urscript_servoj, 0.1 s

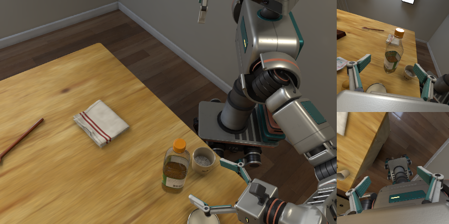R joints 151 4 -95 82 -74 120 -141, 341 39 358, 0 0 -100, 0 -100 0, 144. L joints 115 125 -80 90 -78 109 -95, 296 679 218, 73 -53 -44, -59 -81 0, 135. Torso joints 252. Camera 416 988 877, 1 -63 -78, -99 -9 6
servoj([2.6404, 0.0701, -1.6539, 1.4375, -1.2937, 2.0927, -2.4631]) # right
rq_move(0) # right
servoj([2.0105, 2.1825, -1.3910, 1.5755, -1.3622, 1.9084, -1.6501]) # left
rq_move(17) # left
set_torso([0.252])

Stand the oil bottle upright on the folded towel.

servoj([2.0619, 2.1999, -1.4829, 1.6622, -1.3377, 1.7964, -1.5863]) # left
rq_move(24) # left
